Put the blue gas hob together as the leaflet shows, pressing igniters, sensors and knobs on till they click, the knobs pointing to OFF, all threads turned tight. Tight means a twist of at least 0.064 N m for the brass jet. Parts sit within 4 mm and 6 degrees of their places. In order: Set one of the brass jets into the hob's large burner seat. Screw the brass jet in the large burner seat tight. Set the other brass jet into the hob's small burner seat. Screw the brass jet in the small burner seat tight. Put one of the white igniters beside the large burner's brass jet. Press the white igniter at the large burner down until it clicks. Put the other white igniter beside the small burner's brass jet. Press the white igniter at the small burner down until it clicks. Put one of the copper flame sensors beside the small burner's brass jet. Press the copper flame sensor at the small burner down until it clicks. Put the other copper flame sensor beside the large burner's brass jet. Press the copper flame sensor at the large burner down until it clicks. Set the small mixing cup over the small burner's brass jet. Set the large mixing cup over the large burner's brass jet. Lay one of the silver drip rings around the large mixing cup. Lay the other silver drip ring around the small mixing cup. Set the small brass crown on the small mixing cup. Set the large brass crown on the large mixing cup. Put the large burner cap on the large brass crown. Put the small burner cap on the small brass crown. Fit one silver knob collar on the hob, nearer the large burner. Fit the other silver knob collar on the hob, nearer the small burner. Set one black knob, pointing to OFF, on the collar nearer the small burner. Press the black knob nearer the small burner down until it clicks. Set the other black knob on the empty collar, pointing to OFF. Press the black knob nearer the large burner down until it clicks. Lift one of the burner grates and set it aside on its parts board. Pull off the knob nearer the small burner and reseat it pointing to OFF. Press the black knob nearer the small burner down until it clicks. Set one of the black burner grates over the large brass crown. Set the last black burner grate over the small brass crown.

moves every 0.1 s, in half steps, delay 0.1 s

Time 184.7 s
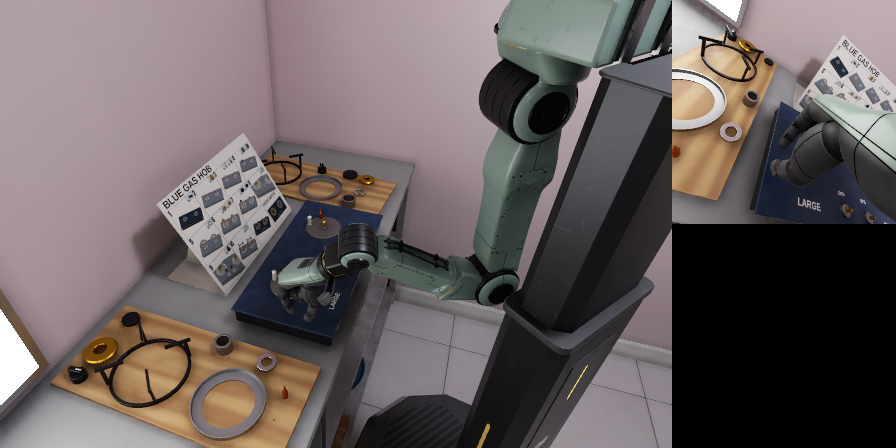C537 R485685418499600501413499548010t519535648i521577650m508553590r487548579e589665429

R486506398499498503500
R486510398499498503500
R488520406
R490530422498498501500
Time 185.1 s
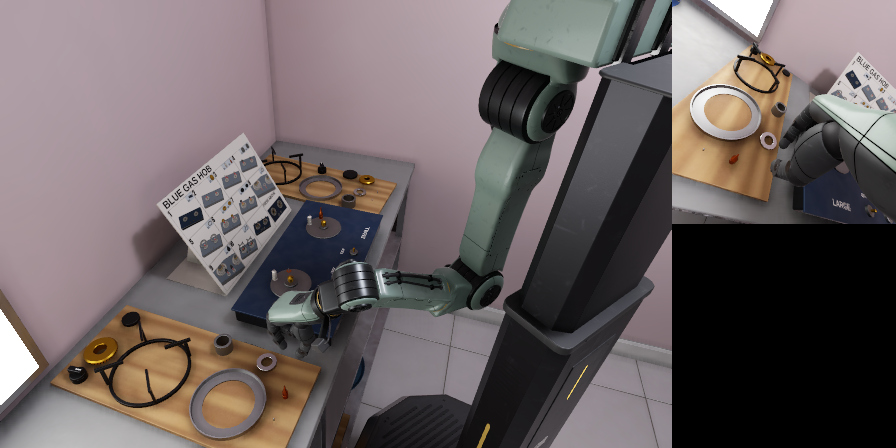C537 R482688393497600502412496548010t519535648i521577650m508553590r487548579e578665425

R494538455
R498536488
R501520502
R501506502
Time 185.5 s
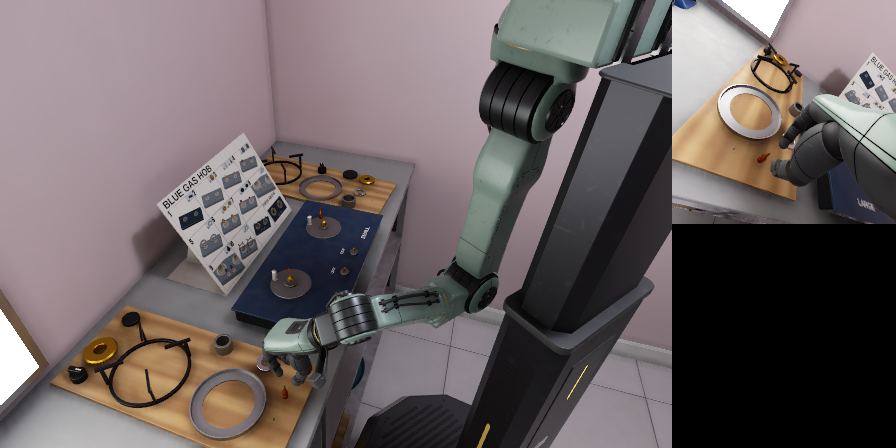C537 R481694387497600501412496547010t519535648i521577650m508553590r487548579e578665424

hold
hold
R495514496
R492530493502500499500
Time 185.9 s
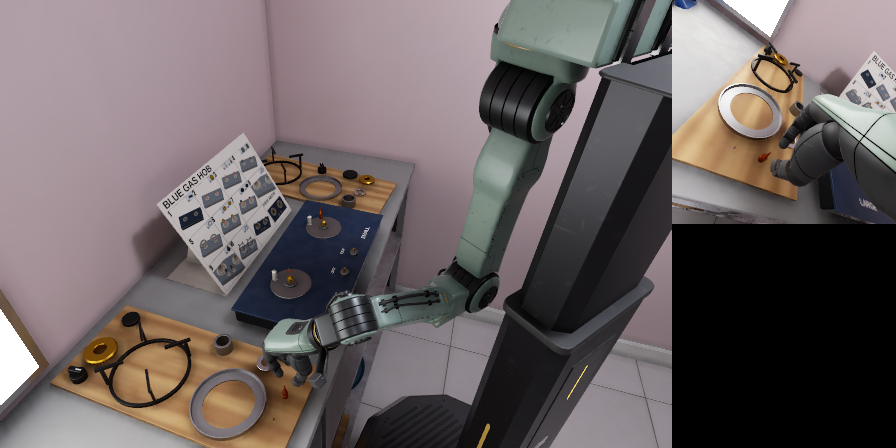C537 R481696387497600501412497547010t519535648i521577650m508553590r487548579e578665424

R492534493
R494534492
R496532493
R497526495
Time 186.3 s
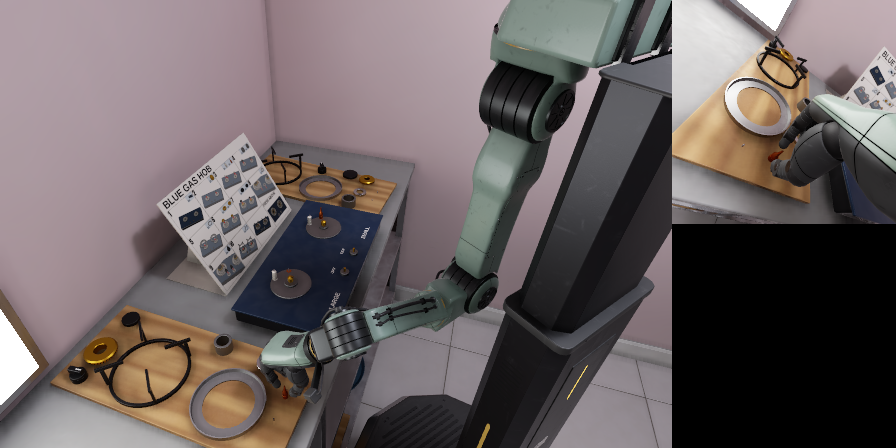C537 R479703385497600502412497547010t519535648i521577650m508553590r487548579e577665424

R499514498
R500504500
hold
Rt500501500i500498500
Rt500504500i500495500
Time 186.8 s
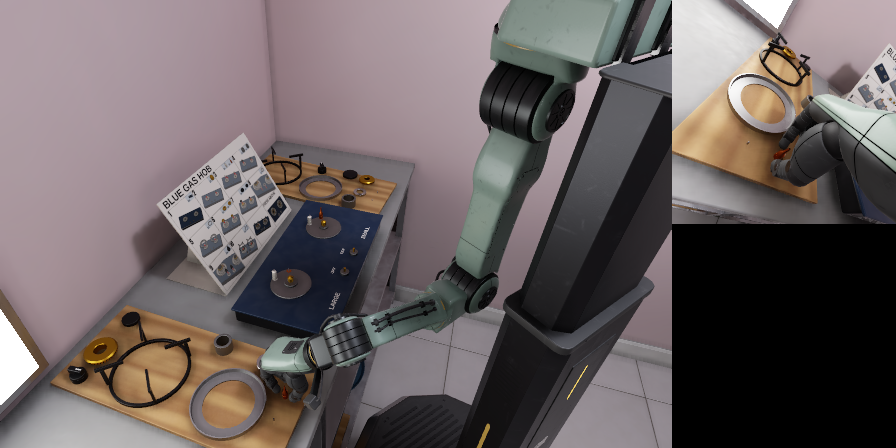C537 R479706385497600502412497547010t519535648i521577650m508553590r487548579e577665424

hold
Rt500504500i501495500
Rt500504500i501495500
Ri501495500
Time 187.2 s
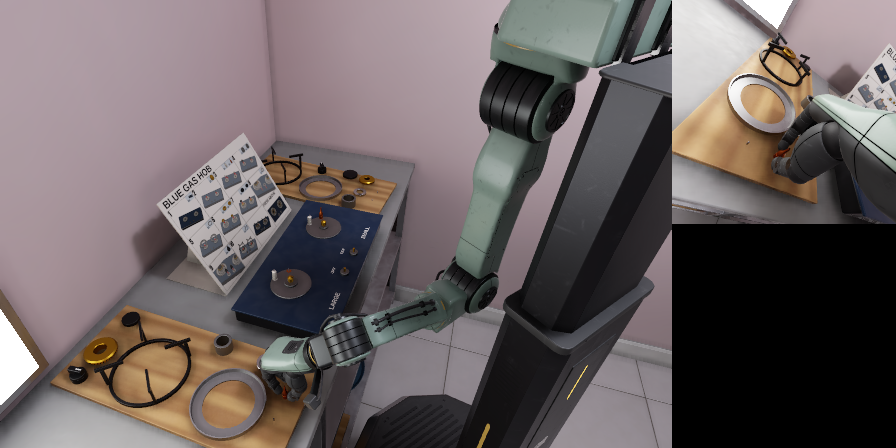C537 R479706385497600502412497547002t520540648i522571650m508553590r487548579e577665424

Rt500504500i500495500
Rt500502499i500497499
Rt501507498i501493497m500500498r500500498
Rt501511496i502489495m500499496r500500496
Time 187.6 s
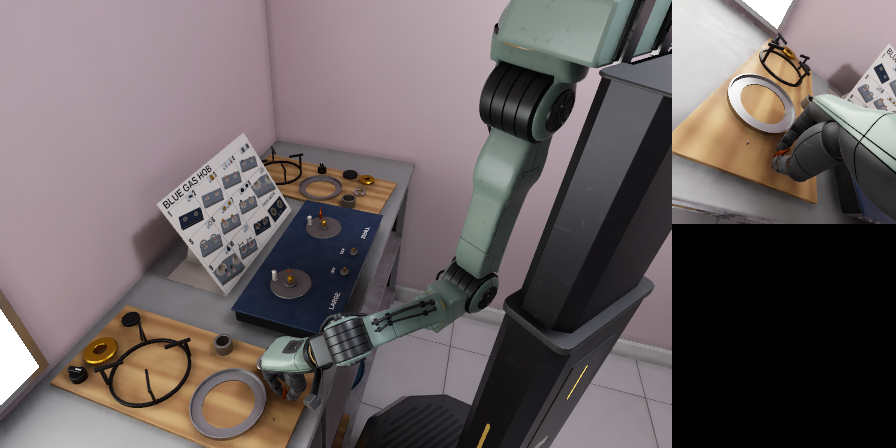C537 R479705385497600502412497547001t519541649i522569651m508553590r487548579e577665424

Rt501512496i502489496
Rt501512496i502489496m500500496r500500496
Rm500500496r500500497
Rm500500496r500500497
